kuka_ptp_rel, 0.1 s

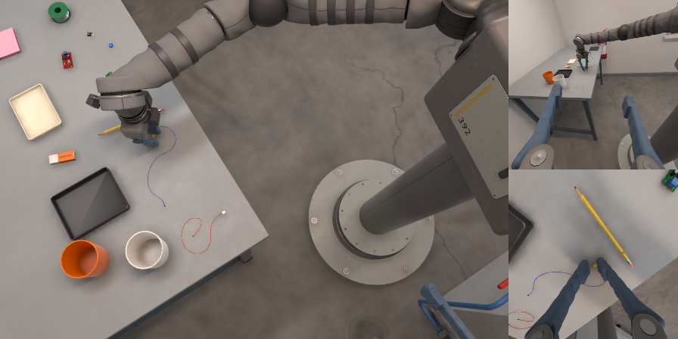R joints 74 34 -74 54 -139 107 11, 674 -347 16, 0 0 -100, -44 -90 0, 16. L joints 7 32 31 141 -110 110 -73, 358 207 280, 36 -88 -32, -92 -28 -27, 124. Camera 563 75 1000, -9 -25 -96, -93 36 0

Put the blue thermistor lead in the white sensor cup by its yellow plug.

R: PTP_REL {A1 0.77, A2 0.12, A3 -1.58, A4 -0.06, A5 1.54, A6 -0.76, A7 -9.45}
